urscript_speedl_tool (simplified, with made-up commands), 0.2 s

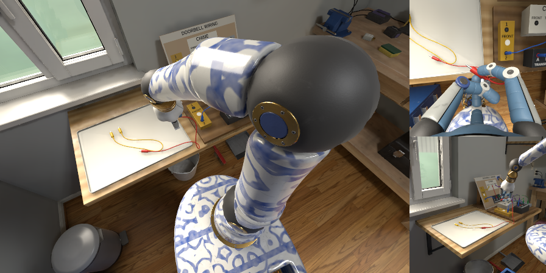R -116 510 418, -4 92 39, 100 7 -4, 17, tips 0 28 100, 10 2 139, -11 3 139. Base. Camera 1538, 0 84 55, 100 0 0

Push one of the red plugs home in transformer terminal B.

speedl(in_tool([0.118, 0.182, 0.043, -0.65, -0.11, -0.17]), a=5)
rq_move(251)
set_thumb([0.000, 0.000, 0.000])
set_index([0.000, 0.000, 0.000])
set_middle([0.000, 0.000, 0.000])
set_base([0.000, 0.000, 0.00])
